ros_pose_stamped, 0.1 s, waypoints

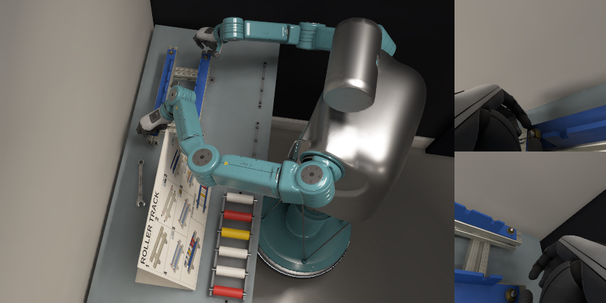R 593 -214 898, 0 0 -100, 97 -26 0, 8, tips 17 30 106, 18 64 108, 7 43 74. L 612 147 859, 0 1 -100, -70 -72 -1, 8, tips 18 -30 107, 18 -63 107, 6 -43 74. Base. Camera 110 751 2365, 15 -39 -91, -90 -43 4
right_pose: {position: {x: 0.5928, y: -0.2141, z: 0.8983}, orientation: {x: -0.794, y: -0.608, z: 0.001, w: 0.002}}
right_gripper: {position: 0.0083}
right_thumb: {thumb_x: 0.0173, thumb_y: 0.0302, thumb_z: 0.1064}
right_index: {index_x: 0.0182, index_y: 0.0637, index_z: 0.1075}
right_middle: {middle_x: 0.0066, middle_y: 0.0432, middle_z: 0.0737}
left_pose: {position: {x: 0.6125, y: 0.1469, z: 0.8593}, orientation: {x: -0.926, y: 0.376, z: 0.000, w: 0.003}}
left_gripper: {position: 0.0084}
left_thumb: {thumb_x: 0.0175, thumb_y: -0.0300, thumb_z: 0.1068}
left_index: {index_x: 0.0177, index_y: -0.0635, index_z: 0.1075}
left_middle: {middle_x: 0.0063, middle_y: -0.0432, middle_z: 0.0740}
base: {forward: 0.0000, left: 0.0000, turn_left: 0.000}

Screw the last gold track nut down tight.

right_pose: {position: {x: 0.5932, y: -0.2141, z: 0.8982}, orientation: {x: -0.794, y: -0.608, z: 0.001, w: 0.002}}
right_gripper: {position: 0.0080}
right_thumb: {thumb_x: 0.0156, thumb_y: 0.0302, thumb_z: 0.1063}
right_index: {index_x: 0.0183, index_y: 0.0630, index_z: 0.1077}
right_middle: {middle_x: 0.0066, middle_y: 0.0432, middle_z: 0.0738}
left_pose: {position: {x: 0.6125, y: 0.1473, z: 0.8597}, orientation: {x: -0.924, y: 0.381, z: 0.000, w: 0.002}}
left_gripper: {position: 0.0058}
left_thumb: {thumb_x: 0.0176, thumb_y: -0.0329, thumb_z: 0.1068}
left_index: {index_x: 0.0177, index_y: -0.0614, index_z: 0.1082}
left_middle: {middle_x: 0.0063, middle_y: -0.0433, middle_z: 0.0744}
base: {forward: 0.0002, left: 0.0000, turn_left: 0.000}
